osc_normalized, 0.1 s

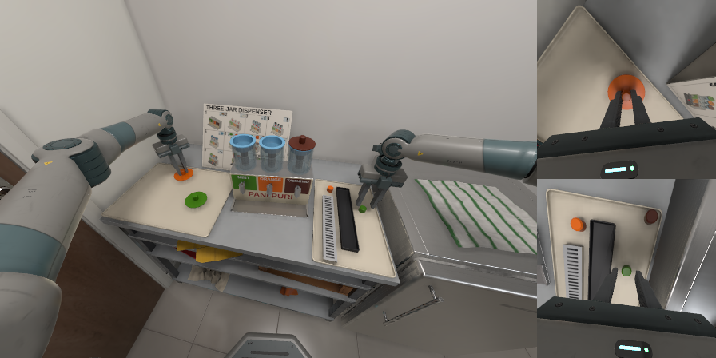R 599 -355 50, 0 0 -100, -16 -99 0, 41. L 784 438 33, 0 0 -100, 70 -71 0, 21. Base. Head 2 42. Camera 140 3 582, 74 3 -67, 4 -100 0

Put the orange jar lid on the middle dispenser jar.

[0.000, 0.000, 0.000, 0.000, 0.000, 0.000, 0.37, -0.001, -0.017, 0.056, 0.000, 0.002, -0.007, 0.74, 0.000, 0.000, 0.000, 0.000, 0.000]
